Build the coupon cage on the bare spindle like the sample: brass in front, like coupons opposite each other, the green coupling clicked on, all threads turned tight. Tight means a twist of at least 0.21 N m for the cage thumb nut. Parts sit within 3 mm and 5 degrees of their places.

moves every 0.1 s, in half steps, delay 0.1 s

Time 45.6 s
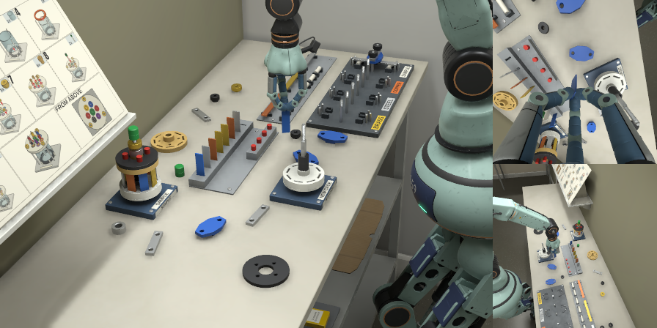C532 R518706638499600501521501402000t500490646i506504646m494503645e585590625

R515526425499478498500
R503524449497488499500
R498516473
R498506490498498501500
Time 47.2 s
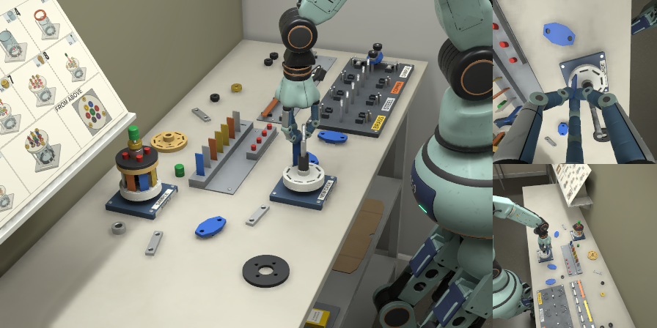C532 R522716621499600502538502408000t500490646i506503645m494503645e582591621

R500510500
R499510498
R497510499
R497510499
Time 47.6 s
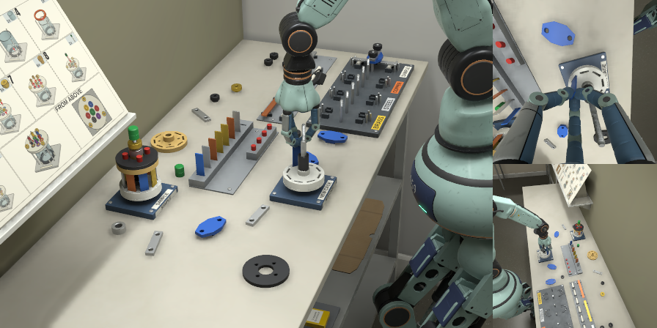C532 R522718621499600502538502408000t500490646i506503645m494503645e581591621

R500510500
R500506500t500515492i491489493m508490494
hold
hold
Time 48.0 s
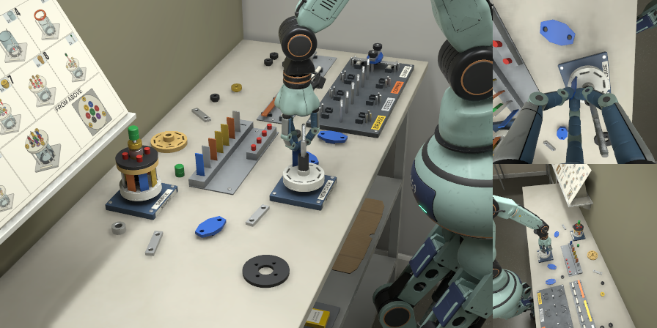C532 R521720621499600502538502408000t500490646i506503645m494503646e579592621

hold
Rt500508496i496494497m504494497
R500502500t500501500i500500499m501500500
R502500499t500498500i502501500m498501500
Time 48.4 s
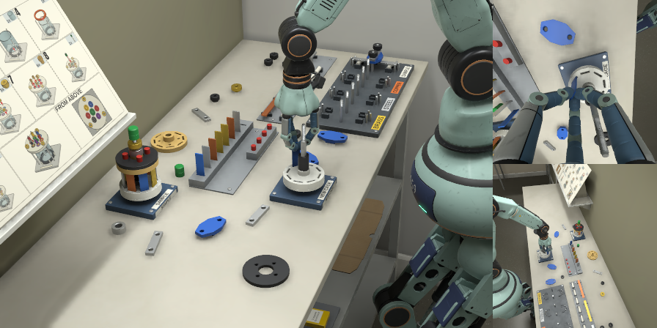C532 R521720621499600502538502408001t500489647i506503646m493503646e579592621

R501496497t500496500i503502500m496502500
R500474500500506500500
R496450506500512500500t500501500i500499500m500499500
R484438535500522500500t500497499i506503500m495503500
